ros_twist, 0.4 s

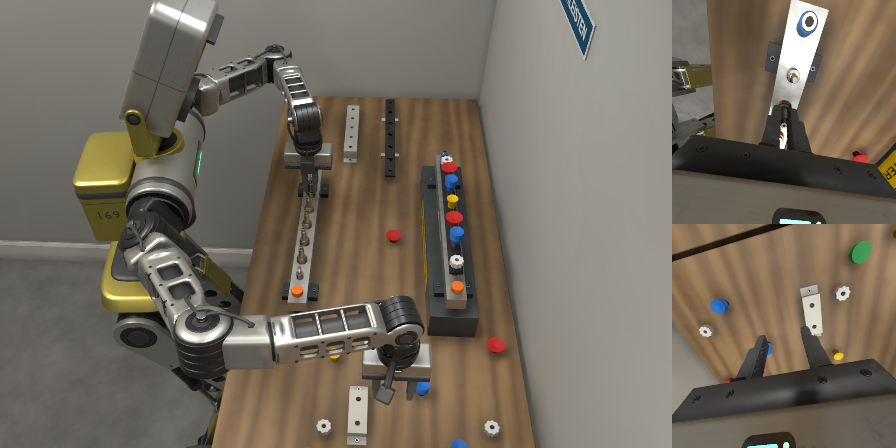R 469 -458 132, 0 1 -100, -99 11 0, 46. L 338 153 76, 0 0 -100, 99 -12 0, 10. Base. Camera 354 -1013 1113, 3 70 -71, 100 -5 -2

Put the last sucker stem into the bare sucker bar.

right_twist: {linear: {x: 0.000, y: 0.000, z: 0.000}, angular: {x: 0.00, y: 0.00, z: 0.00}}
right_gripper: {position: 0.046}
left_twist: {linear: {x: 0.000, y: 0.001, z: 0.001}, angular: {x: 0.00, y: 0.00, z: 0.00}}
left_gripper: {position: 0.023}
cmd_vel: {linear: {x: 0.000, y: 0.000}, angular: {z: 0.000}}
